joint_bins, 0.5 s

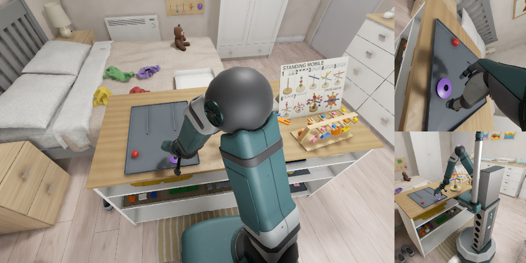R joints -29 25 134 -21 -31, 472 226 838, 28 -20 -94, 59 80 1, 45, tips 15 6 124, 15 87 125, 7 44 74. Torso joints 577. Base. Head -6 50. Camera 17 166 1525, 64 -6 -77, -10 -100 0

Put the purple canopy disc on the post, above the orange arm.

127 131 128 126 127 119 128 128 128 128 128 128 128 128 128 128 128 128 128 128 128
